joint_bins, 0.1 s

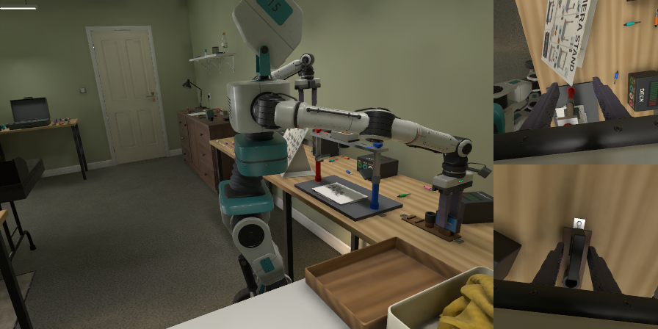R joints 82 28 -108 39 -77 71 -98, 613 -347 39, 0 -1 -100, -96 -29 0, 44. L joints 111 77 -84 109 -77 113 -39, 369 402 335, 0 0 -100, 96 28 0, 63. Torso joints 381. Base. Camera -141 -1212 576, 10 95 -29, 99 -12 -7

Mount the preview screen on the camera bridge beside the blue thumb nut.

128 128 128 128 128 128 128 7 128 128 128 128 128 128 128 125 128 128 128 128
